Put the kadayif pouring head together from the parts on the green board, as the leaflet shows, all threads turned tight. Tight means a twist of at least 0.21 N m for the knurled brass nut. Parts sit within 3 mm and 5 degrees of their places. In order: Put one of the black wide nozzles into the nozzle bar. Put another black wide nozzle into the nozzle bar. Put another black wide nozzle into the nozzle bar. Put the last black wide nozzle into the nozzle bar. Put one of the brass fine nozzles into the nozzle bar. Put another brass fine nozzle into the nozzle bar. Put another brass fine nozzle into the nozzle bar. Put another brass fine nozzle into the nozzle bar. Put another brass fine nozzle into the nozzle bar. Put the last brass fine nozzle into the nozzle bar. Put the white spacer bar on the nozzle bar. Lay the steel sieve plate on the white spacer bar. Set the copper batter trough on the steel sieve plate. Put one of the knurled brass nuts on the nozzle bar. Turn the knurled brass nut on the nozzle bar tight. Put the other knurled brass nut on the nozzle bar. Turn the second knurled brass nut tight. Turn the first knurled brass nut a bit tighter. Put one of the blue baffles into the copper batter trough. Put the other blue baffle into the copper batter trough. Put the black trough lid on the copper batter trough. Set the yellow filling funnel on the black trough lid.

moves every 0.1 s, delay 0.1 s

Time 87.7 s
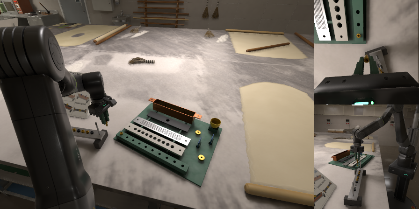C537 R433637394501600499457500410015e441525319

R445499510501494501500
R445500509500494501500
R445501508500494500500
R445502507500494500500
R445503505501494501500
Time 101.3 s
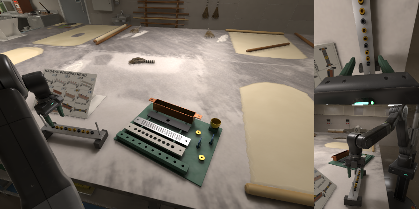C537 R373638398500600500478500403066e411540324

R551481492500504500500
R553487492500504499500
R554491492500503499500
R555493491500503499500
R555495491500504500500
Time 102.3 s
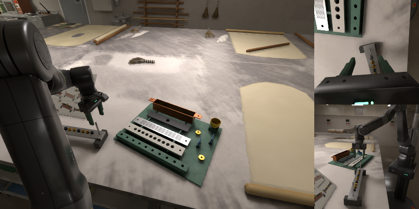C537 R431630389500600500465500406066e441522312

R555503491500504499500
R555504491500503499500
R554505491500503499500
R554505492500504499500
R554506491500504500500
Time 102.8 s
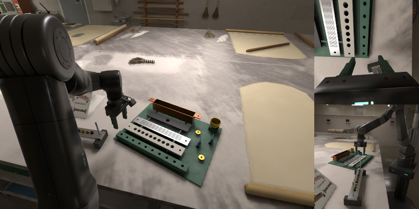C537 R460632385500600500459500409066e452519310

R554507491500504500500
R554508491500504499500
R553508492500503499500
R553509491500503499500
R552510492500504499500
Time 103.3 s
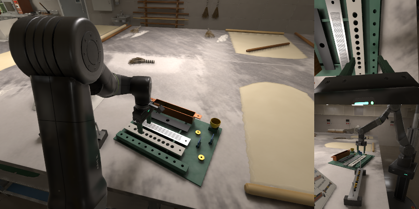C537 R490636381499600500453500412066e463520312

R549511492500504499500
R540511494
R528510495500502499500
R515507497
hold
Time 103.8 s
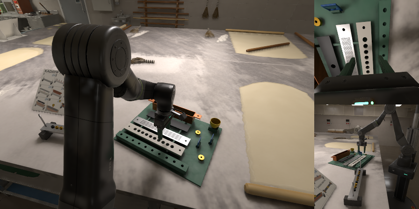C537 R511642377500600500448500415066e474523317

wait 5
R499500499
hold
hold
hold
R493504503
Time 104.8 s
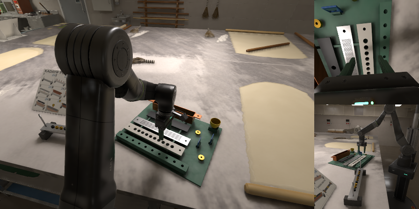C537 R511643377500600500448500415066e475524317

R487511507
R480519511
R475524514
R473528515
R475529514
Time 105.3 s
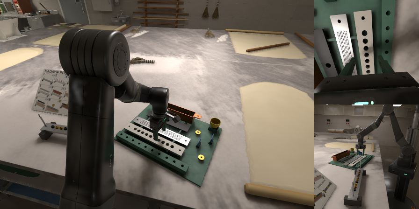C537 R504650382500600500448500415066e472527323

R482525510
R489519506
R495511502
hold
hold
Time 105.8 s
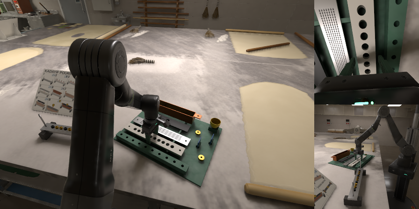C537 R495663387501600499448500415066e469533332

R500499499501500500460
R500499499500500500460
R500499499500500500460
hold
R500499499500500500460
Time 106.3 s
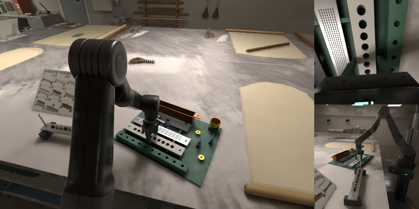C537 R495662387500600500448500415052e469533333

R500499499500500500490
R500499499500500500490
R500499499500500500490
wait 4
R499491499
R498480499
R492467499500498500500
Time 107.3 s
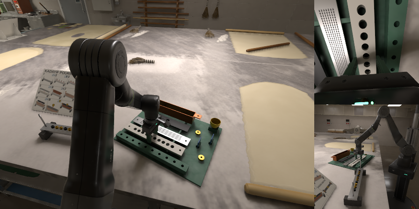C537 R495661387500600500448500415052e469533332

R484458500500497500500
R472456501500496500500
R462461501500496500500
R455467502500495500500
R452472502500495500500
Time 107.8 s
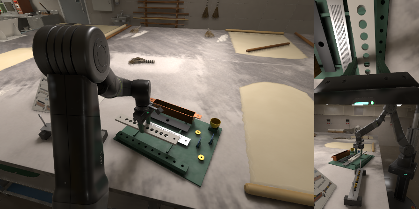C537 R484641388501600500452500412052e462524319

R449477503500495500500
R448480503500495500500
R447483502500495500500
R446485502500496500500
R445488503500496500500
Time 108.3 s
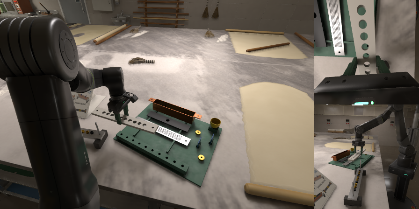C537 R457630390502600500461500408052e451520312

R445490503500495501500
R445491502499495501500
R445492502500495500500
R444494502500495500500
R444496502500495500500
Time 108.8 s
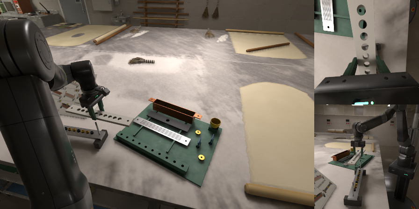C537 R427625392502600499469500405052e440522312

R445498502500496500500
R446500502500496500500
R448502502500495500500
R452505502500495501500
R466508501500497501500
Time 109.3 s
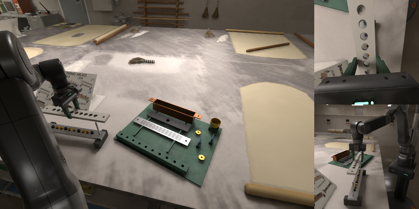C537 R398624394503600499477500403052e427527316

R480509500
R492506500500499500500
hold
R501499499
hold
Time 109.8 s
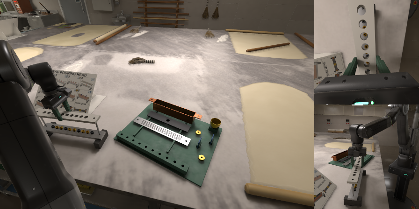C537 R387628394503600499481499402052e421531318

hold
hold
R501498499
R502498499
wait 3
R500501498
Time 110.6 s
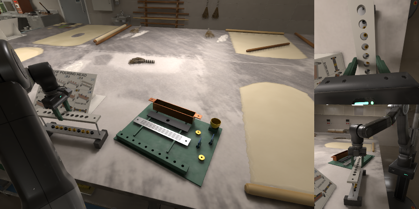C537 R387628394503600499481499402052e421531318

R499504499
R499505499
R500505499
R501504498
R501504499
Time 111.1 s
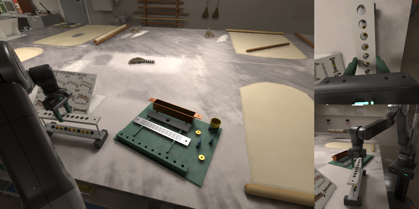C537 R387631394503600499481499402052e420532319

R500504499
R500504499
R500503499
R501503499
hold
